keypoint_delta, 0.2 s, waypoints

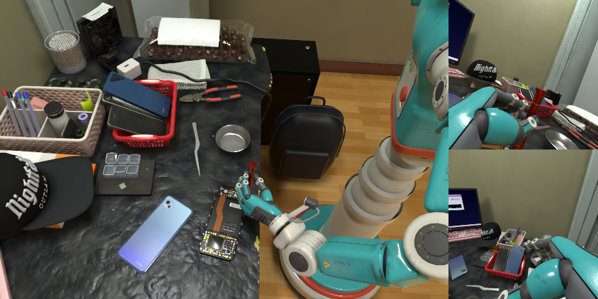R 66 288 687, -17 61 -77, -98 -5 17, 63, tips 10 -8 81, 14 69 82, 3 70 83, -8 70 80, -19 69 68. L 63 539 342, -11 9 99, 96 28 8, 6, tips 13 -26 81, 13 -43 84, 2 -41 84, -8 -38 80, -14 -26 40. Camera 632, 2 80 60, 100 -2 0

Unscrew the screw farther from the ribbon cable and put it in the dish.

R500500500499500500499500500 L500496500494500499505504500t498487494i500511497m500506498r500501500l501500500
